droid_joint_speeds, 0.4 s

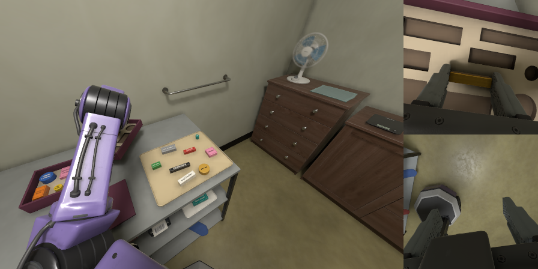R joints 153 -1 -41 78 48 -98 -10, 487 -470 304, 0 0 -100, 0 -100 0, 94. L joints 128 17 -49 70 28 -63 -100, 447 685 127, -13 35 -93, 93 36 0, 60. Torso joints 650. Base. Camera 128 35 596, 70 31 -65, 40 -92 0

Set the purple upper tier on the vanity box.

[0.00, 0.00, 0.00, 0.00, 0.00, 0.00, 0.00, 0.00, -0.05, 0.08, -0.14, -0.07, 0.14, -0.32, 0.65, 0.46, 0.000, 0.000, 0.000, 0.000]
